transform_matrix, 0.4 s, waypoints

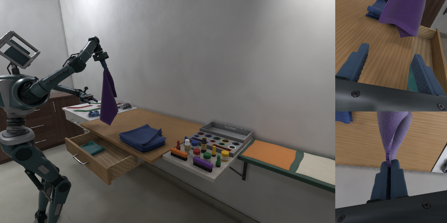R 548 -222 1337, 32 -2 -95, -29 95 -12, 3. L 518 15 1039, 15 -95 -29, -99 -15 0, 65. Base. Camera -189 -1526 1403, 71 64 -29, 66 -75 -1
right matrix: -0.901 -0.287 0.325 0.548 -0.309 0.951 -0.017 -0.222 -0.304 -0.116 -0.946 1.337; gripper: 0.003
left matrix: 0.043 -0.988 0.146 0.518 -0.285 -0.152 -0.947 0.015 0.958 -0.001 -0.288 1.039; gripper: 0.065
base: 0.000 0.000 0.000

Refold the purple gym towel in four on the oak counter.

right matrix: -0.900 -0.290 0.325 0.548 -0.312 0.950 -0.017 -0.222 -0.304 -0.117 -0.946 1.338; gripper: 0.001
left matrix: 0.016 -0.999 0.041 0.541 -0.259 -0.044 -0.965 -0.057 0.966 0.005 -0.260 1.025; gripper: 0.063
